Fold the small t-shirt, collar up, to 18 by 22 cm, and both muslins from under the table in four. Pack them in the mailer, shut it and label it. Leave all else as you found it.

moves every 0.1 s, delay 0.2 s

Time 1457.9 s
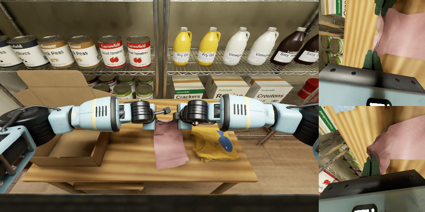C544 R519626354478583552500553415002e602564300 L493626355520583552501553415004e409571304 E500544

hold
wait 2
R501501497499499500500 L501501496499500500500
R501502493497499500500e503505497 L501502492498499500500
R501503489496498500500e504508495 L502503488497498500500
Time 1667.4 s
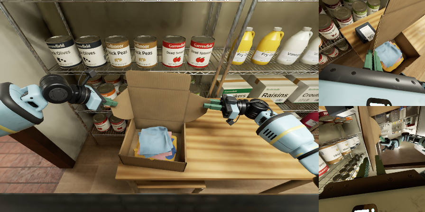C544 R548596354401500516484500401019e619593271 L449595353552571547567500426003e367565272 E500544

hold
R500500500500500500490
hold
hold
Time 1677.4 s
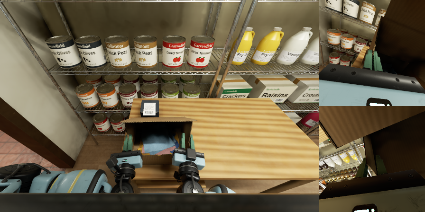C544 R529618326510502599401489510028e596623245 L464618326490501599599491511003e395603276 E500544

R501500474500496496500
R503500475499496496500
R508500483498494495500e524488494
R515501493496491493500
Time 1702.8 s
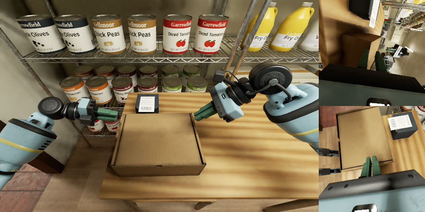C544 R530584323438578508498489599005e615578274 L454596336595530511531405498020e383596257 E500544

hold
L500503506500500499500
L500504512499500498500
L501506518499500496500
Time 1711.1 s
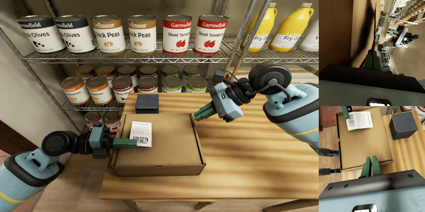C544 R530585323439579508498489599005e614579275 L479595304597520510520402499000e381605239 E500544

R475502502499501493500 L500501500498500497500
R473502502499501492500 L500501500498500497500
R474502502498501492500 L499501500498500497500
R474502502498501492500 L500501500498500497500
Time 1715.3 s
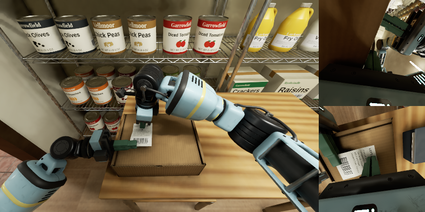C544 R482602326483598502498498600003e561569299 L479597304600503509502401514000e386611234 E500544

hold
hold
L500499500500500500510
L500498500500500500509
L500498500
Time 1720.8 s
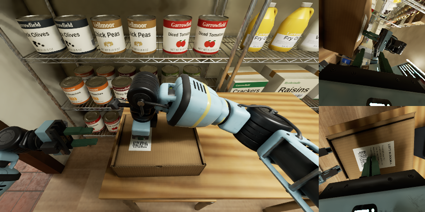C544 R482601312486599503498496600003e563567300 L447585305600503509502401514040e372598227 E500544

R500503500
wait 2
R500500499
R500497498
R500495493
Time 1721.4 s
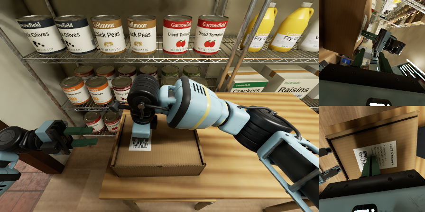C544 R482602312486599503498496600003e563568300 L447585305599504509502401514040e372598227 E500544

R500494487
R500499484e502495501
R500504485e504491502
R500506491
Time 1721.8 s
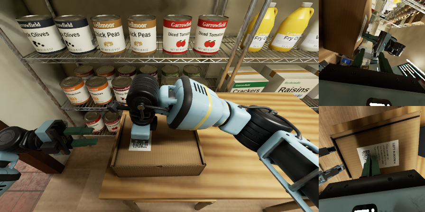C544 R482600308486599503498497600003e563566300 L447585305600503509502401514040e372598227 E500544

R500505496
R500504499
R500503500
hold
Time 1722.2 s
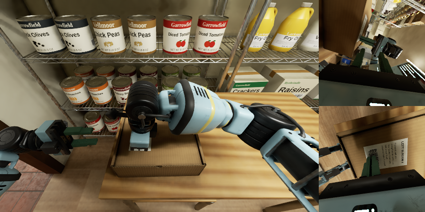C544 R482602305486599503498497600003e564566300 L447585305599503509502401514040e372598227 E500544

hold
R500502500
R500501500
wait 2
R500500501
R500501503
R500501504
R500501505
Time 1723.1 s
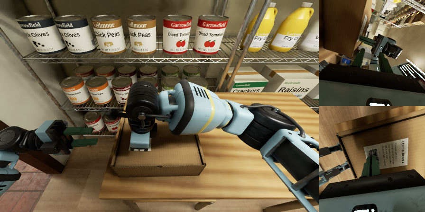C544 R482602305486599503498497600002e564566300 L447585305600503509502401514040e372598227 E500544

R500500506
R500500506
R500501505
R500501504
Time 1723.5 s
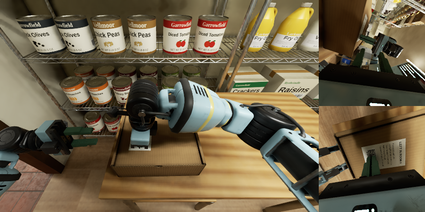C544 R482602307486599503498497600002e564565300 L447585305599503509502401514040e372598227 E500544

R500501503
hold
hold
hold
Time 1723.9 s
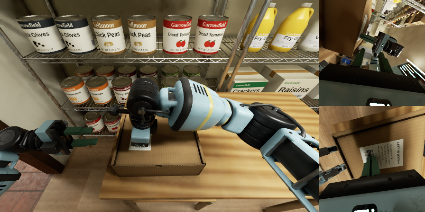C544 R482602308486599503498497600002e564565300 L447585305599504509502401514040e372598227 E500544

R500502501
R500502502501499500500
R500503503
R499503506
R500503508
R500503510
R500503511
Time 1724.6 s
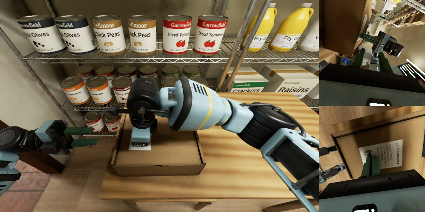C544 R482602310486599504497496600003e564565300 L447585305599504509502401514040e372598227 E500544

R500503511
R500503510
R500502510
R500502508
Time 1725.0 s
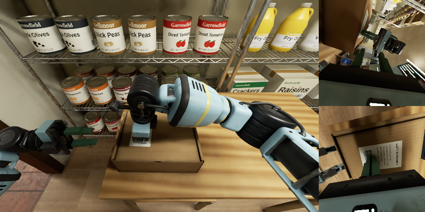C544 R481602313486599503497496600003e563564301 L447585305599504509502401514040e372598227 E500544

hold
hold
hold
R501502504500501500500
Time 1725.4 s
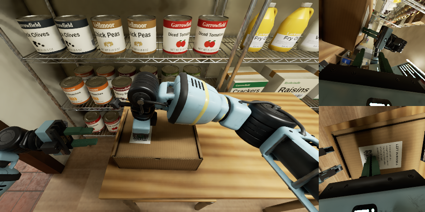C544 R481602316486599503497496600003e563564301 L447585305600503509502401514040e372598227 E500544

R501502507
R501502510
R501502512
R501503513
R500503513
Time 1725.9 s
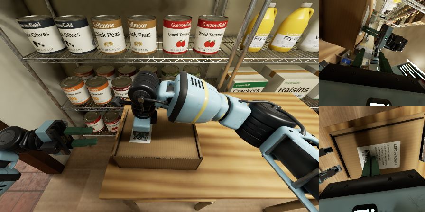C544 R482602318486599503498496600002e563563301 L447585305599503509502401514040e372598227 E500544

R500503513
R500503512
R500502511
R500503510
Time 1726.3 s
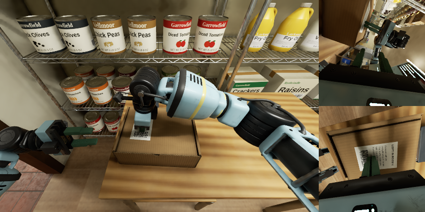C544 R482602323486599503498496600002e562562301 L447585305599504509502401514040e372599227 E500544

R500503508
R500503506
hold
hold
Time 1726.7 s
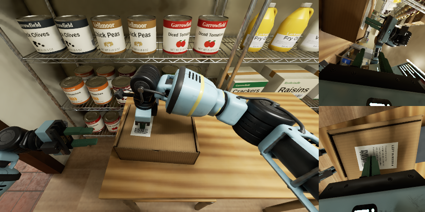C544 R482602327486599503498496600002e561562301 L447585305599504509502401514040e372599227 E500544

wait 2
R499504500
R499504498
R499504494
R499504491
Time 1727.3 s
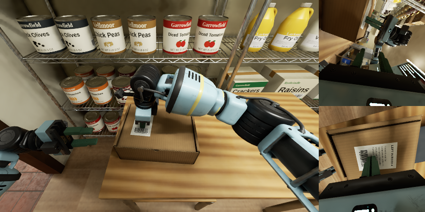C544 R482602327486599504498496600002e561562301 L447585305599504509502401514040e372598227 E500544

R499504488
R499504487
R499505486
R500504486
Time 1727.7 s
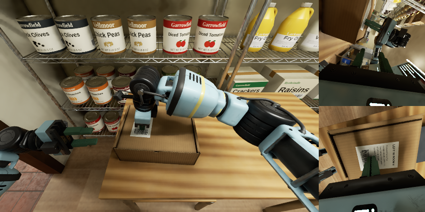C544 R482602323486599504498495600002e562562301 L447585305600503509502401514040e372598227 E500544

R500504486
R500505486
R500505486
R500505486
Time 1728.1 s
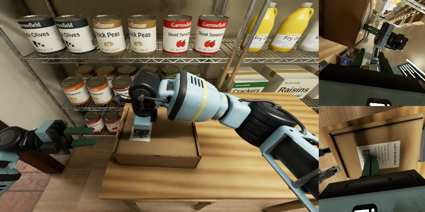C544 R482602318486599504498495600002e563563301 L447585305600503509502401514040e372598227 E500544

R500504487
R500505489
R500505491
R500504492
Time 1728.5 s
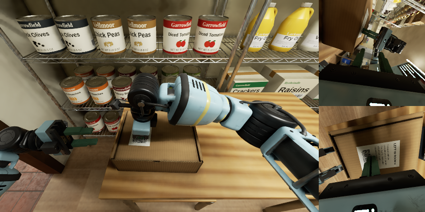C544 R482602314486599505498495600002e564564300 L447585305600503509502401514040e372598227 E500544

R500504494
R500504496
hold
hold
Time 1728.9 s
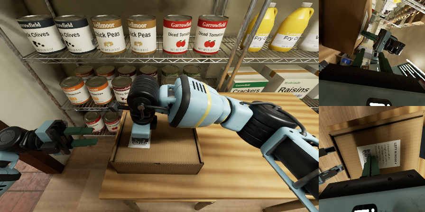C544 R482602312486599504498495600001e564564300 L447585305600503509502401514040e372598227 E500544

R500497497498500500500 L499499500
R501488497498500501508 L497498500500501501506
R506477500499500504500 L493496502502501504500
R513471501501500507513 L491494503504501506511
R522471501502500509500 L491493504504501508500
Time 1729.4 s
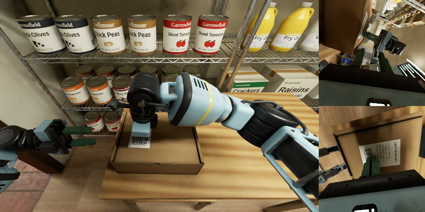C544 R483597311484599503498497600009e566562301 L446584305599506509505401513046e371597228 E500544

R529474500501500509507 L491493505504502508505
R532478500501500508500 L490493505504502508500
R531482501501500507509 L491494504504501507504
R531485501501500506500 L491494504504501506500
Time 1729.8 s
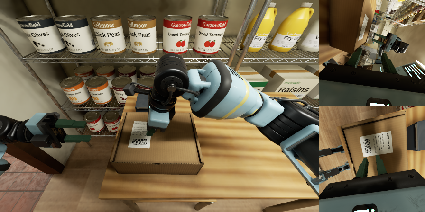C544 R494586312471596505499494600023e581561299 L441581307598517507516402507057e367592231 E500544

R530487500501500506509 L492495503503501506505
R531488501501499506500 L493495503503501506500
R532488501501499505509 L493495503503501505504
R532488501501499505500 L492495503503501505500
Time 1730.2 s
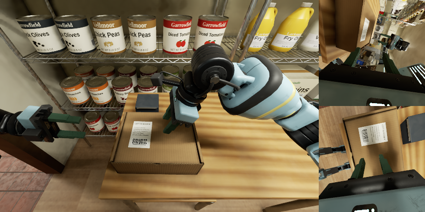C544 R507580312462592507499492600041e596562294 L438579308597525507525403502066e365587233 E500544

R532489501501500505509 L492495502502501505505
R534490501501500505500 L493495503502501505500
R535491501501499505508 L494496503503501505504
R536491501501499505500 L494496502503501505500
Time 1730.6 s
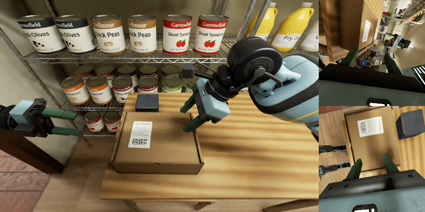C544 R521575313455589508499490600059e610562285 L435577309594532506532405498075e364584235 E500544

R536492501501499505509 L494496502503501505505
R537493501501499505500 L494496502503501505500
R538495501501500505509 L494497502502501505504
R539496501501500505500 L494497501502501505500
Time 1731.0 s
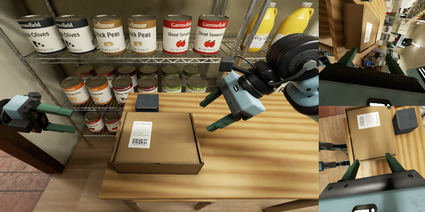C544 R537571313449585509498489599077e623562274 L432575310592539507539408493084e362581237 E500544

R539496501501499505504 L495497501503501505500
R532497501500499504500 L497498501503500504500
R523499501500500503500 L498499501502500503500
R512500501
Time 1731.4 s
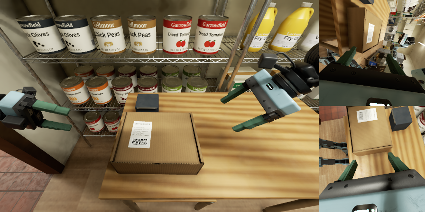C544 R553570314442581509498487599090e632561261 L430574311589545507546412489088e361578238 E500544

L499500500500500501503
R500500500500500500500
hold
hold
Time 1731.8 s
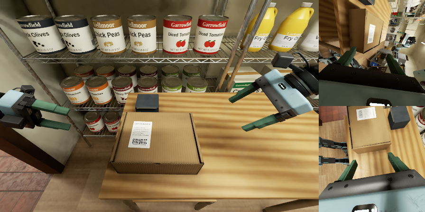C544 R556570314441580510499487599090e634561258 L430573311588547508547413488091e361577238 E500544

hold
hold
hold
hold
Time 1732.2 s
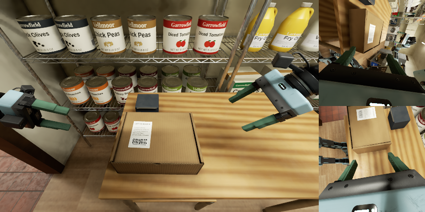C544 R556570314441580510499487599090e634561258 L430573311588547508547413488091e361577238 E500544

hold
hold
hold
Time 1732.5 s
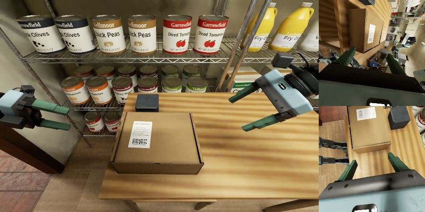C544 R556570314441580510499487599090e634561258 L430573311588547508547413488091e361577238 E500544

hold
hold
hold
hold
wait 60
done
